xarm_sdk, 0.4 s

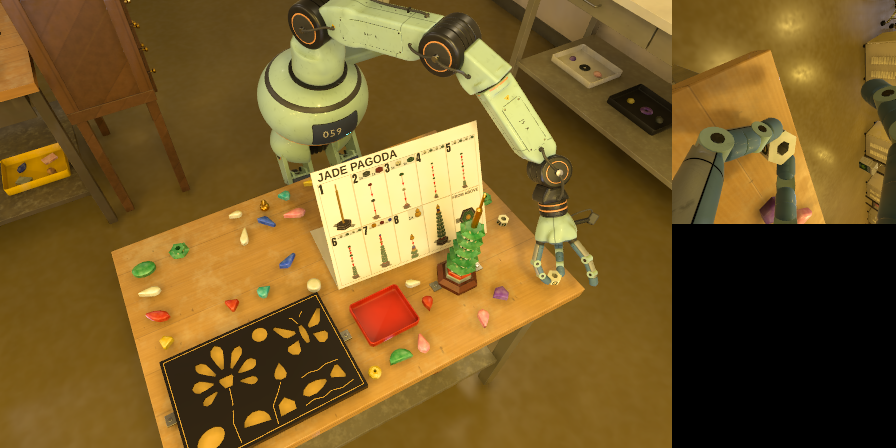R 724 252 50, 62 -7 -78, 51 -72 47, 64, tips 0 -10 146, 66 38 147, -28 18 149. Base. Camera 1027 -472 1029, -55 26 -79, 45 89 -2
arm.set_servo_cartesian([724.4, 251.8, 49.6, 149.0, -24.0, 49.1])
arm.set_gripper_position(383)
arm.move_thumb(0.0, -10.3, 146.0)
arm.move_index(66.2, 38.2, 146.9)
arm.move_middle(-27.8, 18.4, 149.3)
base.move(0.0, 0.0, 0.0)

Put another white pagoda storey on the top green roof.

arm.set_servo_cartesian([716.4, 232.2, 142.3, 149.0, -23.6, 55.7])
arm.set_gripper_position(293)
arm.move_thumb(0.0, -4.7, 143.3)
arm.move_index(65.4, 37.8, 147.0)
arm.move_middle(-18.1, 10.1, 145.9)
base.move(-0.2, -0.2, 0.0)
